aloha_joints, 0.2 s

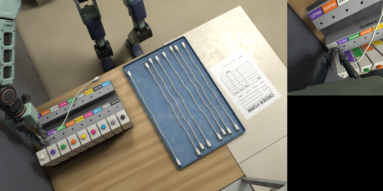R joints 69 77 37 53 -20 39 -42, 548 -546 107, 46 -5 -89, 14 99 2, 20. Torso joints 392. Base. Camera 827 -225 1160, -23 12 -96, 45 89 0
[1.209, 1.336, 0.637, 0.930, -0.342, 0.674, -0.739, 0.15, 0.392, 0.000, 0.000, 0.000]

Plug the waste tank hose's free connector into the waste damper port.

[1.245, 1.285, 0.664, 0.993, -0.370, 0.678, -0.713, 0.15, 0.391, 0.000, 0.000, 0.000]
